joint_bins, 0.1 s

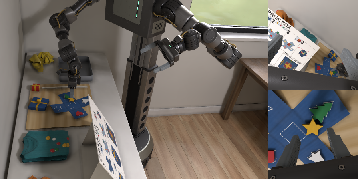R joints 59 8 -95 74 -73 -29 15, 468 -74 65, 4 -3 -100, -67 -74 0, 51. L joints -24 66 54 139 -60 -3 -63, 436 413 505, 81 -40 -42, -29 -91 31, 110. Torso joints 912. Base. Camera 1304 975 1040, -68 -48 -56, -65 75 14

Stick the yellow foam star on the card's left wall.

127 127 128 126 129 127 131 118 128 128 128 128 128 128 128 255 128 128 128 128
